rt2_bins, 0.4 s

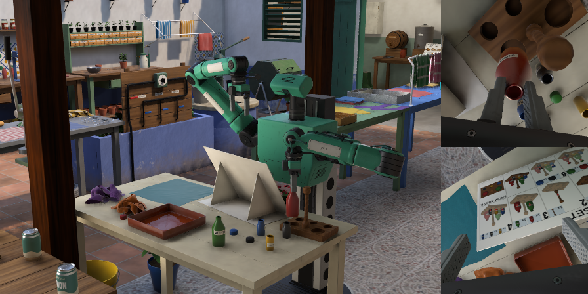R 303 -134 442, -4 1 -100, 30 96 -1, 110. L 408 245 183, 0 1 -100, 75 66 0, 21. Base. Camera 2202 1525 887, -71 -66 -24, -68 73 -1

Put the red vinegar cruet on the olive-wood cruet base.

0 128 128 128 128 128 128 0 127 128 117 128 128 128 255 128 128 128
